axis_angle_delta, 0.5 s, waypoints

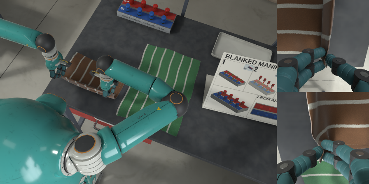R 358 -138 70, 0 0 -100, 100 1 0, 0, tips 0 -7 146, 12 6 147, -12 6 146. L 353 117 69, -1 -1 -100, -100 0 1, 0, tips 0 12 146, 12 -4 148, -12 -3 146. Base. Camera -73 -405 1119, 41 12 -90, 37 -93 4

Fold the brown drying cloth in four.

right position: -4.3 0.0 -4.0; rotation: 0.56 0.39 -0.73 0.8; thumb: 0.0 2.8 -1.8; index: 0.0 -2.3 -1.3; middle: 0.0 -2.2 -1.2
left position: -4.3 0.0 -3.9; rotation: -0.47 0.16 0.87 0.6; thumb: 0.0 -3.1 -1.9; index: 0.0 2.5 -1.4; middle: 0.0 2.1 -1.2
